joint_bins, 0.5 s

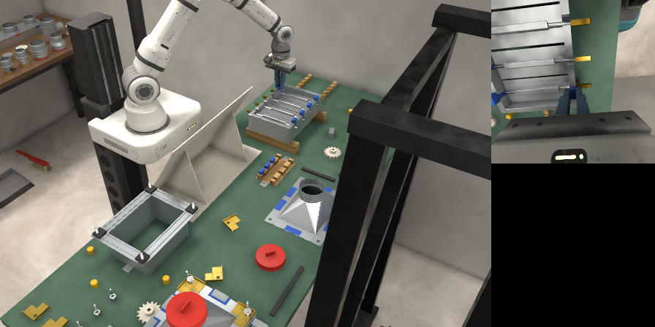R joints -57 32 101 0 47 145, 353 454 125, 1 0 -100, -100 -4 -1, 11. Torso joints 532. Base. Camera 1162 -929 1051, -44 63 -64, 82 57 -1

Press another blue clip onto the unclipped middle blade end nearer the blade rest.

128 128 127 128 129 128 60 128 128 128 128
